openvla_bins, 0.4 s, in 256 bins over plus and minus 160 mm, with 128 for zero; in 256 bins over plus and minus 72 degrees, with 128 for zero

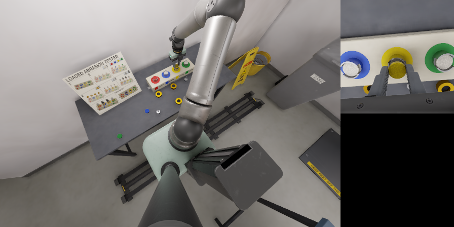R 47 -363 846, 0 37 93, 84 -50 20, 31. Base. Camera 754, 0 -37 -93

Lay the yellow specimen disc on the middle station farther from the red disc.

127 130 133 128 128 128 65 128 128 128
